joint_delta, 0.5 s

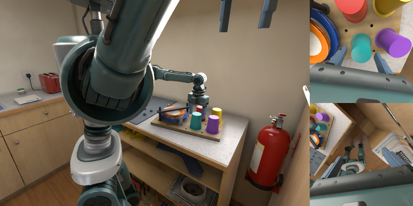R joints 157 39 -121 94 -40 105 -133, 360 -209 1374, 0 0 -100, 0 -100 0, 110. L joints 66 34 -76 88 69 -90 75, 502 164 947, 2 1 -100, 38 -92 0, 76. Torso joints 489. Base. Camera 53 -538 1341, 25 89 -37, 96 -28 -2

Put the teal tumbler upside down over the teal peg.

R500500500498500501500500 L548570548667573400586500 T499 B500500500
